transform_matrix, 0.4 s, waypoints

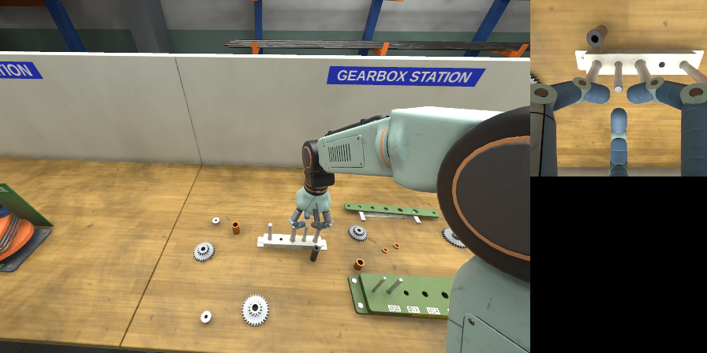R 439 109 124, -1 0 -100, 50 87 -1, 21, tips 0 -19 133, 16 9 132, -16 9 132. Base. Camera 58 215 645, 75 4 -66, 6 -100 0
matrix: -0.867 0.498 -0.006 0.439 0.498 0.867 -0.004 0.109 0.003 -0.007 -1.000 0.124; gripper: 0.021; thumb: 0.000 -0.019 0.133; index: 0.016 0.009 0.132; middle: -0.016 0.009 0.132
base: 0.000 0.000 0.000

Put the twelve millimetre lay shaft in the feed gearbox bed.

matrix: -0.867 0.498 -0.003 0.440 0.498 0.867 -0.001 0.108 0.003 -0.002 -1.000 0.087; middle: -0.016 0.010 0.132
